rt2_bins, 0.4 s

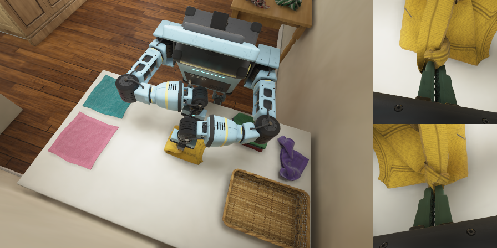R 370 -15 141, 13 -11 -99, 0 -99 11, 4. L 504 -17 142, 0 -10 -99, 1 99 -10, 4. Base. Camera 805 62 969, -45 -10 -88, -31 95 5

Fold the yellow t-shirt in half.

0 129 138 122 121 128 128 249 129 138 122 121 128 128 247 128 128 128
